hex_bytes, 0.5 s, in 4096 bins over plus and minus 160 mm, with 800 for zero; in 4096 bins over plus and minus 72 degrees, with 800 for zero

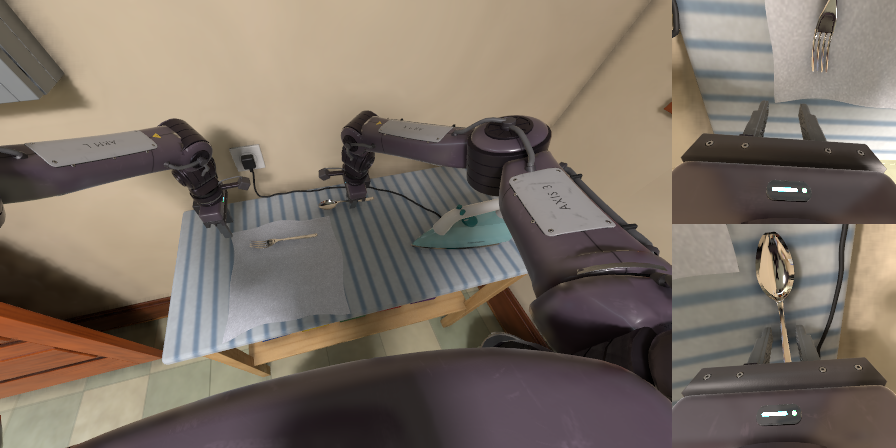R 49 609 533, -3 98 17, -20 -17 96, 32. L -302 572 401, 0 100 -1, 20 -1 -98, 42. Base. Camera 627, 0 81 58, 100 0 0

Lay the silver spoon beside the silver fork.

8047FB805800800800FF18008008008008008009EB800800800
